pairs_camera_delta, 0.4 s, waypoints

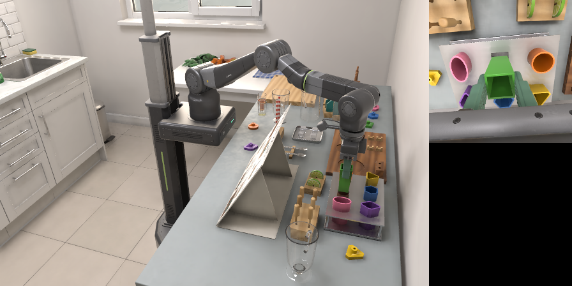R 412 86 1169, 7 86 50, 35 -49 80, 36. Base. Camera 1685, -6 -86 -50

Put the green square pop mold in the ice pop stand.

position x=+2 y=+16 z=+10 grip=-10 | base forward=+0 left=+0 turn_left=+0.0
